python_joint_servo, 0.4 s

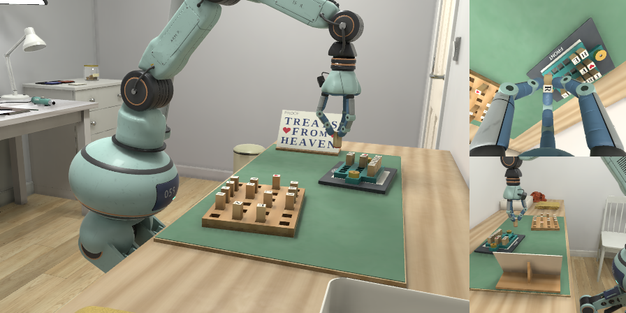R joints 5 22 80 1 66 -17, 530 -44 137, 0 0 -100, 98 21 0, 16, tips 0 -16 147, 14 8 146, -14 8 146. Torso joints 155. Base. Camera 652 -1195 345, -31 92 -24, 94 33 3
arm.servo_j([0.082, 0.387, 1.402, 0.012, 1.157, -0.298])
arm.gripper.move(0.016)
arm.move_thumb(0.000, -0.016, 0.147)
arm.move_index(0.014, 0.008, 0.146)
arm.move_middle(-0.014, 0.008, 0.146)
torso.move(0.155)
base.move(0.000, 0.000, 0.000)

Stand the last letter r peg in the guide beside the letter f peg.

arm.servo_j([0.023, 0.534, 1.150, 0.006, 1.262, 0.455])
arm.gripper.move(0.001)
arm.move_thumb(0.000, -0.013, 0.145)
arm.move_index(0.010, 0.005, 0.145)
arm.move_middle(-0.010, 0.006, 0.144)
